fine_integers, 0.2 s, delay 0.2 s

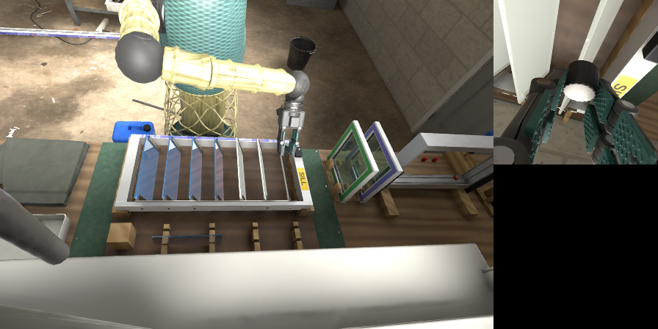R 558 355 936, 55 3 -83, -6 100 0, 30. Base. Camera 1126 93 1648, -56 13 -82, 2 99 15
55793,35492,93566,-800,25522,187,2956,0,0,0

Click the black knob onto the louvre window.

51736,42404,92761,-840,25496,251,0,0,1,1
